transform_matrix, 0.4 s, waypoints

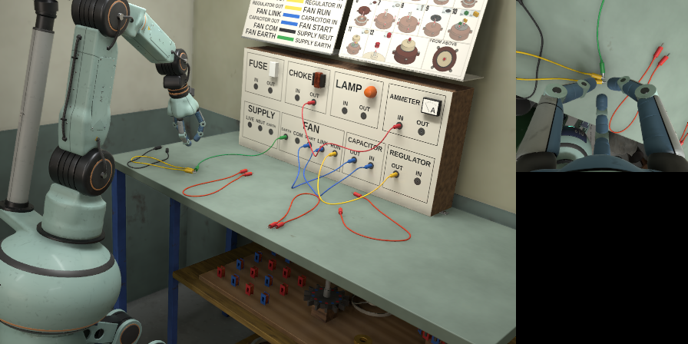R 386 109 107, 30 0 -96, 7 -100 2, 20, tips 0 -18 147, 15 9 147, -16 9 147. Base. Camera -693 -1259 630, 67 66 -34, 72 -69 7
matrix: 0.953 0.066 0.296 0.386 0.069 -0.998 0.000 0.109 0.296 0.020 -0.955 0.107; gripper: 0.020; thumb: 0.000 -0.018 0.147; index: 0.015 0.009 0.147; middle: -0.016 0.009 0.147
base: 0.000 0.000 0.000

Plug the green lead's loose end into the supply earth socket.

matrix: 0.844 -0.509 0.167 0.414 -0.530 -0.839 0.123 0.131 0.078 -0.192 -0.978 0.086
